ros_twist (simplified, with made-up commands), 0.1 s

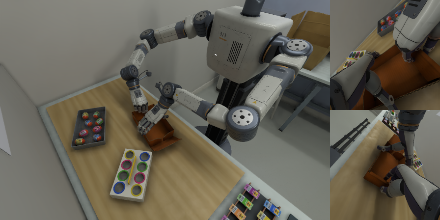R 504 -186 45, 0 0 -100, 13 99 0, 6, tips 15 37 125, 15 73 126, 7 44 74, -10 41 66, -21 39 60. L 517 -64 45, -4 0 -100, -100 8 4, 96, tips 15 37 105, 21 -128 108, 4 -126 111, -12 -126 108, -29 -119 90. Base. Camera 790 381 688, -43 -55 -71, -80 60 2

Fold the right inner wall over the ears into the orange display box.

right_twist: {linear: {x: 0.005, y: 0.004, z: 0.004}, angular: {x: 0.45, y: -0.07, z: 0.00}}
right_gripper: {position: 0.003}
right_thumb: {thumb_x: 0.008, thumb_y: -0.033, thumb_z: -0.009}
right_index: {index_x: 0.000, index_y: 0.000, index_z: 0.000}
right_middle: {middle_x: 0.000, middle_y: 0.000, middle_z: 0.000}
right_ring: {ring_x: 0.000, ring_y: 0.000, ring_z: 0.000}
right_little: {little_x: 0.000, little_y: 0.000, little_z: 0.000}
left_twist: {linear: {x: 0.000, y: 0.000, z: 0.000}, angular: {x: 0.00, y: 0.00, z: 0.00}}
left_gripper: {position: 0.096}
left_thumb: {thumb_x: 0.000, thumb_y: 0.000, thumb_z: 0.000}
left_index: {index_x: 0.000, index_y: 0.000, index_z: 0.000}
left_middle: {middle_x: 0.000, middle_y: 0.000, middle_z: 0.000}
left_ring: {ring_x: 0.000, ring_y: 0.000, ring_z: 0.000}
left_little: {little_x: 0.000, little_y: 0.000, little_z: 0.000}
cmd_vel: {linear: {x: 0.000, y: 0.000}, angular: {z: 0.00}}
